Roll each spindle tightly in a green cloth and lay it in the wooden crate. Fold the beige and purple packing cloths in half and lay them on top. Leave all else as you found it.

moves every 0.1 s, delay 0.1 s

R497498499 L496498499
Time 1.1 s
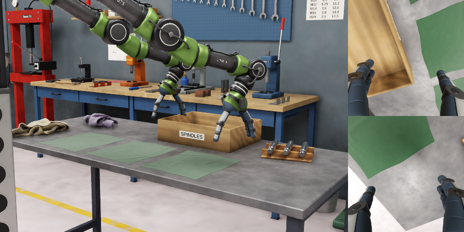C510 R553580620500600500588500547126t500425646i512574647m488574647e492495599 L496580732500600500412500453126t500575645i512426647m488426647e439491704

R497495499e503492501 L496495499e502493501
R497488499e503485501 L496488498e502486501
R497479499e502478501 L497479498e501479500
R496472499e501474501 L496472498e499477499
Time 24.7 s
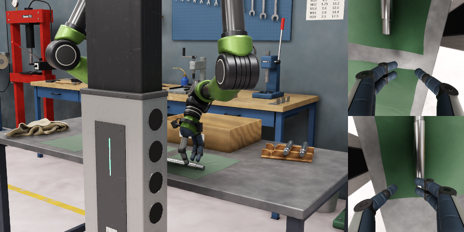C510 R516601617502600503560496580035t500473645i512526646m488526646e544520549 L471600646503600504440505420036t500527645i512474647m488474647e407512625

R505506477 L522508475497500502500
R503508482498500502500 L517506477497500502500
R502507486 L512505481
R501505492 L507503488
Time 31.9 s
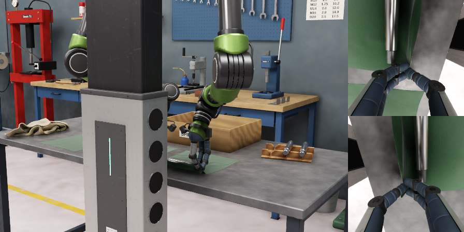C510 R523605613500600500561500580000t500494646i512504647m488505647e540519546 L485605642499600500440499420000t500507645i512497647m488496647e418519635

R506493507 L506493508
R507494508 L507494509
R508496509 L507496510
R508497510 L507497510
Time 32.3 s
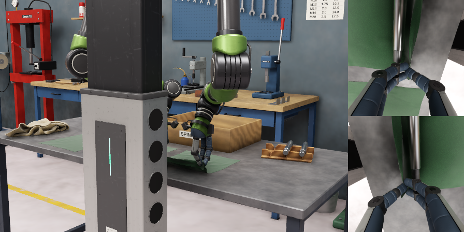C510 R525602615500600500561500580000t500494646i512504647m488505647e539520547 L487602645499600500440499420000t500507645i512497647m488496647e419519635

R508498510 L507498510
R508499509 L507499510
R508500509 L507500510
R508501509 L507501510
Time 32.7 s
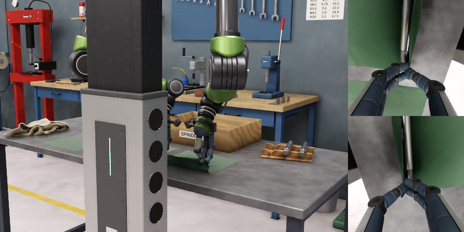C510 R528601619500600500561500580000t500494646i512504647m488505647e537520550 L489601648499600500440499420000t500507645i512497647m488496647e422520634

R507502509500500500500 L507502510
R507503509 L507502510
R507503509 L507503510
R507503509 L506503510
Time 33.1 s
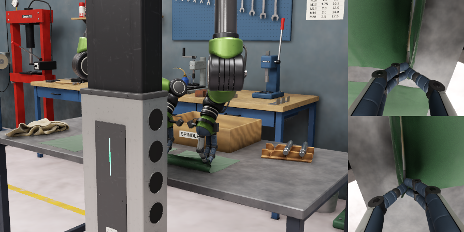C510 R530602622500600500561500580000t500494646i512504647m488505647e536521553 L492602652499600500440499420000t500507645i512497647m488496647e426521635

R507504508 L506504509
R506504507 L506504508
R505503506 L504503506
R504502505 L503503504
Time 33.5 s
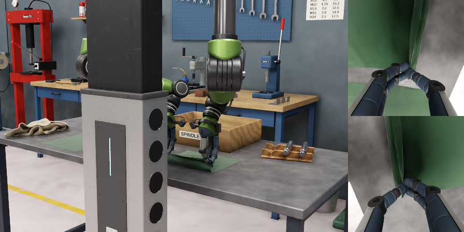C510 R532603624500600500561500580000t500494646i512504647m488505647e536522556 L494603654499600500440499420000t500507645i512497647m488496647e429522635

hold
hold
L500500501
hold
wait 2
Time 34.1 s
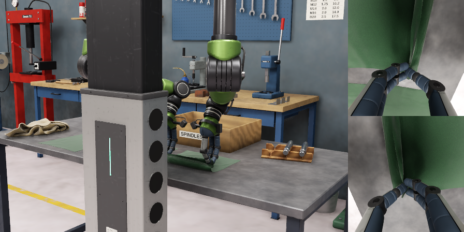C510 R533603626500600500561500580000t500494646i512504647m488505647e536522558 L495604656499600500440499420000t500507645i512497647m488496647e431522636

R500501499
R500501500 L500501500
R501502501 L500502501501500499500
R502502502501500499500 L501503502
R502503502 L501503503
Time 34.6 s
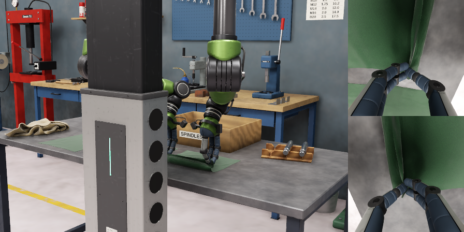C510 R533604626500600500560500580000t500494646i512504647m488505647e536523558 L495604656500600500440500420000t500507645i512497647m488496647e431522636

R502503502 L502503503
R502503501
R502502501501500500500 L500502501501500500500
hold
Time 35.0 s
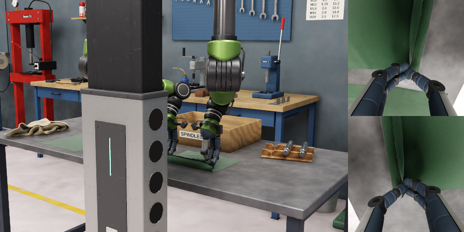C510 R534605627501600500560499580000t500494646i512504647m488505647e536523559 L496605657500600500440500420000t500507645i512497647m488496647e432522636

L499501500
hold
hold
R500500500501500499500t500528482i500478487m500477487 L500500501501501499500t500474483i500521487m500522487
R501500501502500498500t500513492i500492494m500491494 L501500502502501498500t500488492i500507494m500508494
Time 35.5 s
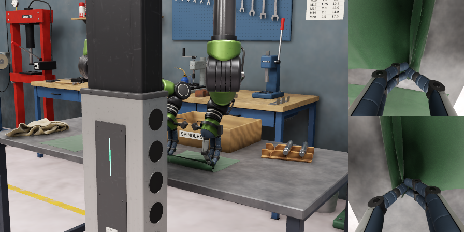C510 R534605627500600501560499580000t500494646i512504647m488505647e536523559 L496605657500600501440501420000t500507645i512497647m488496647e432522636

R502500502503500497500t500494498i500508498m500507498 L501501503504500497500t500506499i500491499m500492499
R503500503504500496500t500487500i500514500m500513500 L502501503505500497500t500512501i500486500m500486500
R503500504505500496500t500485501i500515500m500514500 L503501504506500496500t500514502i500484501m500485501
R503500505506500496500t500489502i500510501m500510501 L504500505506500495500i500490501m500490501
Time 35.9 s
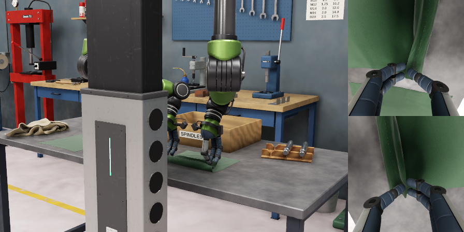C510 R535605628504600504560494580008t500487644i512512646m488512646e536522558 L496605658503600505440506420008t500513645i512488646m488488646e431522635

R504501506505500497500i500504500m500504500 L504500506t500504501i500496501
R505501506 L505500506m500499500
R505500507t500499500i500499500m500499500 L505500506t500499500
R505500507t500501500 L505500506m500501500
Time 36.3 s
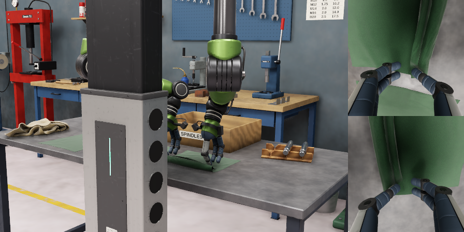C510 R536605630507599509560489579022t500479646i512519646m488519646e536522557 L497605660507599509440511421021t500520646i512481647m488481646e429522635

R505500507 L505500507
R505500506 L505499507
R505499506 L505499506
R505499506 L505499506
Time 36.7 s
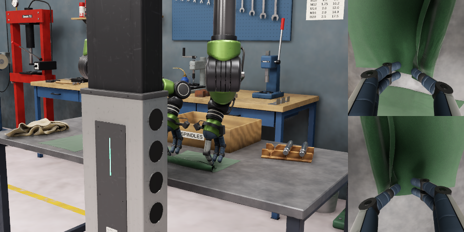C510 R538605632507599509560489579020t500480646i512518646m488518646e536523559 L500605662507599509440512421020t500519646i512481647m488482646e432522636

R505498506 L504499506
R504497506 L505498506
R504496506 L504496506
R504496506 L505495505
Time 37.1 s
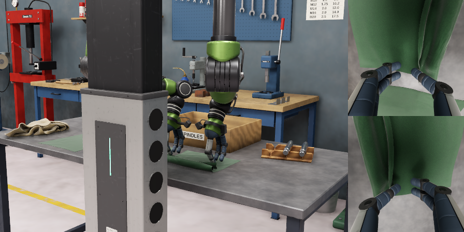C510 R540605635507599509560488579020t500480646i512518646m488518646e535523561 L501605665507599509440512421020t500519646i512481647m488482646e434523636

R504495505 L504495505
R504495505 L504495504
R503495505 L503495504
R503495504 L503495504
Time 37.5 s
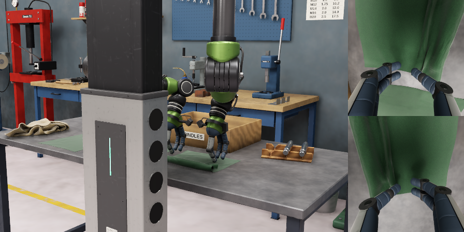C510 R541603636507599509560488579020t500480646i512518646m488518646e535523563 L503604666507599509440512421020t500519646i512481647m488482646e435523637

R502496503 L503496504
R502497502 L502497503
R501498501 L501498501
hold
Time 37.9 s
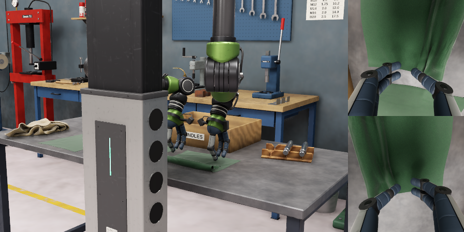C510 R542602638507599509560488579020t500480646i512518646m488518646e535523564 L504602668507599509440512421020t500519646i512481647m488482646e436523637

hold
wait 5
R495497499502500498500 L494498500501500499500
R491495499504500495500 L489496502502500498500
R484490499507499492500 L480493504504500497500
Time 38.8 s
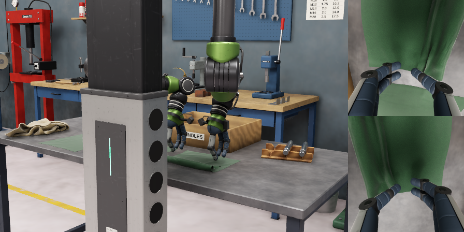C510 R542602638507599509560488579020t500480646i512518646m488518646e535523564 L504602668507599509440512421020t500519646i512481647m488482646e436523637

R478487499510499491500 L474491507506500496500
R474487499512499489500 L468488508507500495500
R472489500513500488500 L464487510507500494500
R470493501513500487500 L463486511507500494500
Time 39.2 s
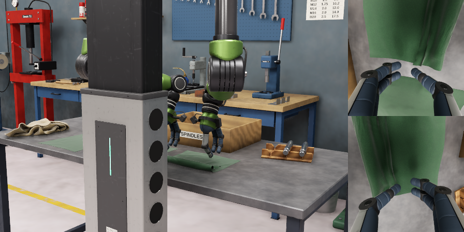C510 R537599638515597517558477578020t500480646i512518646m488518646e538522557 L498600670510599514441517421020t500519646i512481647m488482646e429521632

R470496503513500488500 L462487513507500495500
R469497502513499490500 L462489512506500496500
R468498501513499492500 L462490511506500496500
R466500499512499494500 L464491508505500497500
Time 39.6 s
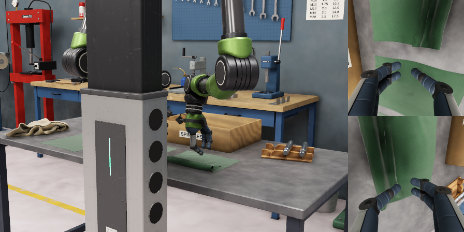C510 R527597639530590532553456573020t500480646i512518646m488518646e545521554 L484595674517596521442528423020t500519646i512481647m488482646e422517620

R467503497511500497500 L468491505505500498500
R471507497508500498500 L474492502
R478508498506499500500 L480493501503500500500
R486507499 L488496500
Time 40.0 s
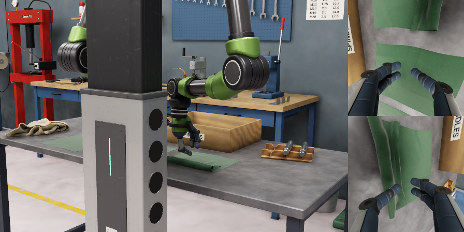C510 R517597639535583543549444567020t500480646i512518646m488518646e551521556 L473592676521594526443533425020t500519646i512481647m488482646e423513608

hold
R498501500500500500500
R499500500
hold
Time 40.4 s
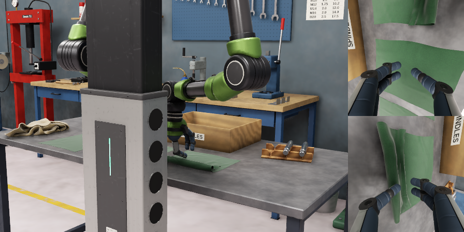C510 R513599639535582546549442565020t500480646i512518646m488518646e552521558 L470591677521594528443534425020t500519646i512481647m488482646e424512604

hold
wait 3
L500500501
hold
hold
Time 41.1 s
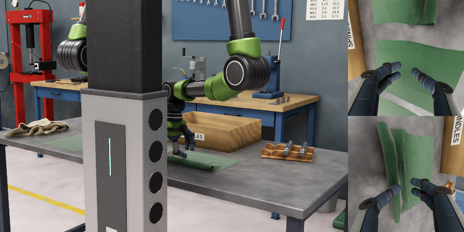C510 R513599639535582546549442565020t500480646i512518646m488518646e552521558 L470591677520594528443534425020t500519646i512482647m488482646e424512604

hold
R501500501
R502501502
R504502505
R505502506
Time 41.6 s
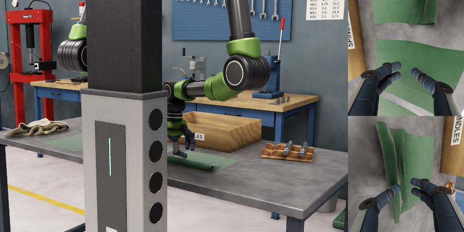C510 R513599639535582546549442565020t500480646i512518646m488518646e552521558 L470591677520594528443534425020t500519646i512481647m488482646e424512604

R506503508500500501500
R507503508
R507504508
R506504508
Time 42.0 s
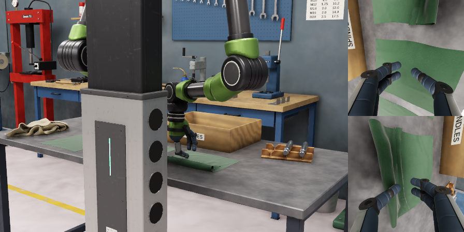C510 R515600642534582546549443566020t500480646i512518646m488518646e550522558 L470591677520594528443534425020t500519646i512482647m488482646e424512604

R505505507
R504506506
R503506504
R502505502
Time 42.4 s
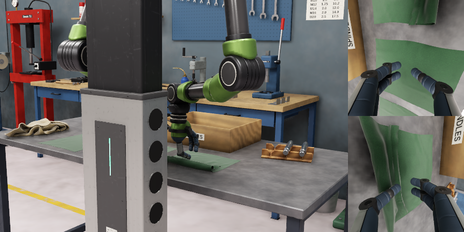C510 R517602644534582546550443565020t500480646i512518646m488518646e549522559 L470591677520594528443534425020t500519646i512481647m488482646e424512604

R501503501
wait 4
R500501500
R499501499
R498501497
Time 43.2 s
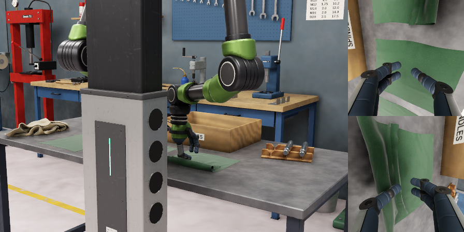C510 R517603644534582546550443566019t500481645i512518646m488518646e548522559 L470591677520594528443534425020t500519646i512481647m488482646e424512604

R497500495t500499500
R496499493
R495499493
R494499493t500497500
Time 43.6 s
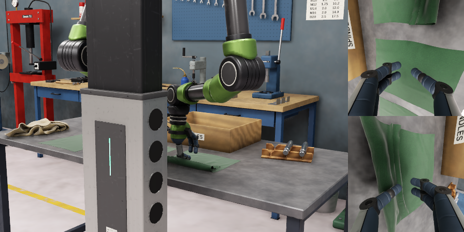C510 R516603643534582546550443566018t500483645i512518646m488518646e549522559 L470592677520594528443534425020t500519646i512481647m488482646e424512604

R495499493
R495499493t500496501
R495498493
R495498492
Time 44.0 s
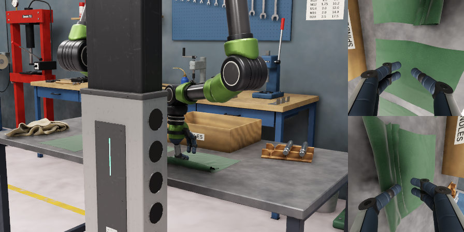C510 R515602641534582546549443565019t500481645i512518646m488518646e550522559 L470591677520594528443534425020t500519646i512482647m488482646e424512604

R495498492
R495499492t500497501
R495499493t500498501
R495499493
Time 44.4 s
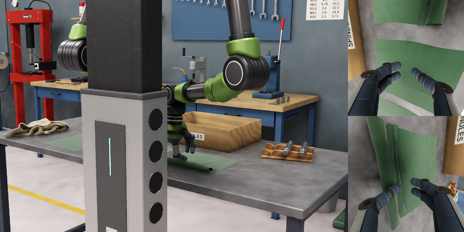C510 R513601638534582546549443565020t500481645i512518646m488518646e552521558 L470591677520594528443534425020t500519646i512481647m488482646e424512604

R495499493
R495499494
R495500494
R495500494
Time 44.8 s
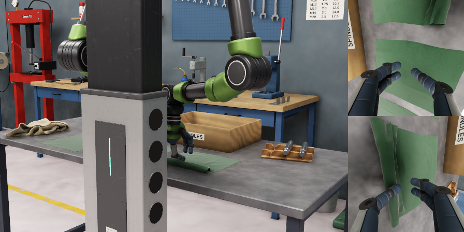C510 R511601636534582546549443566019t500481645i512518646m488518646e553521558 L470591677520594528443534425020t500519646i512482647m488482646e424512604

R495500494
R496500495
Rt500496501
hold
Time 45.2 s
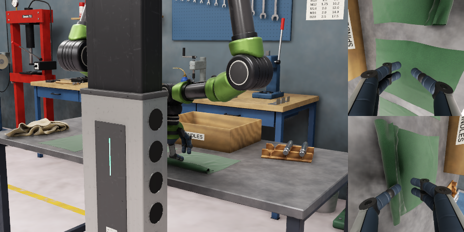C510 R510601635534582546549443565019t500481645i512518646m488518646e554521559 L470591677520594528443534425020t500519646i512481647m488482646e424512604

hold
hold
hold
R502501502t500496501
R503501504
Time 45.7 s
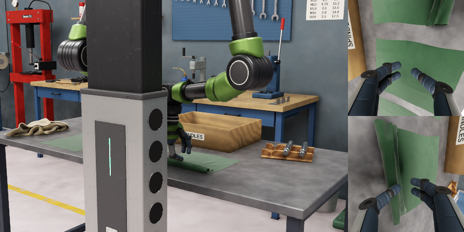C510 R510601634534582546550443565020t500481645i512518646m488518646e554521559 L470591677520594528443534425020t500519646i512481647m488482646e424512604

R505501506
R505502507
R505502507
R505502507
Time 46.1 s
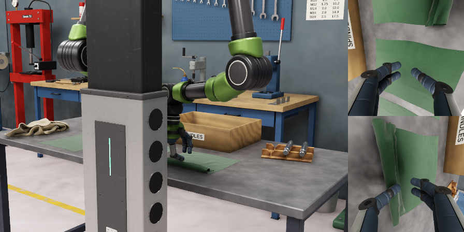C510 R511601636534582546550443566020t500481645i512518646m488518646e554521558 L470591677520594528443534425020t500519646i512481647m488482646e424512604

R505502506t500497502
R505502507
R505502507
R505502507
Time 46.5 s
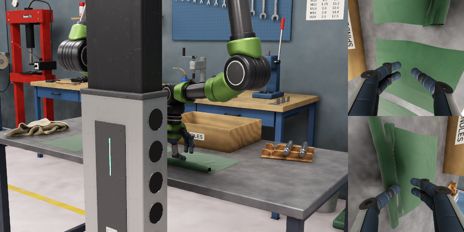C510 R512601637534582546550443566020t500481646i512518646m488518646e552521558 L470591677520594528443534425020t500519646i512481647m488482646e424512604

R505502507
R505502506
R505502506t500497500
R505502506
